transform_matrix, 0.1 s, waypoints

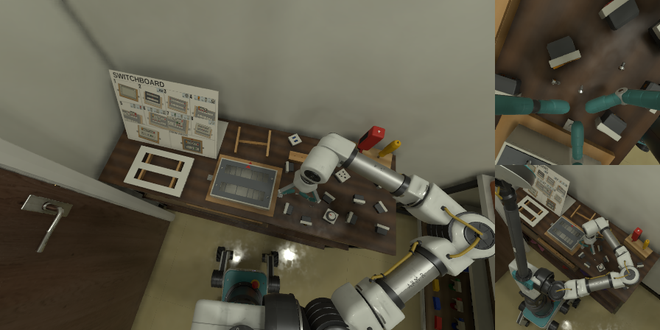R 492 -172 37, 1 0 -100, -99 16 -1, 22, tips 0 -17 168, 15 9 168, -15 8 167. Base. Camera 271 -2 862, 36 4 -93, 9 -100 0
matrix: -0.164 -0.986 0.006 0.492 -0.986 0.164 0.002 -0.172 -0.003 -0.005 -1.000 0.037; gripper: 0.022; thumb: 0.000 -0.017 0.168; index: 0.015 0.009 0.168; middle: -0.015 0.008 0.167
base: 0.000 0.000 0.000

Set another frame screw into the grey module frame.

matrix: -0.309 -0.951 -0.003 0.489 -0.951 0.309 0.001 -0.178 0.000 0.003 -1.000 0.019; index: 0.014 0.008 0.168; middle: -0.014 0.008 0.168
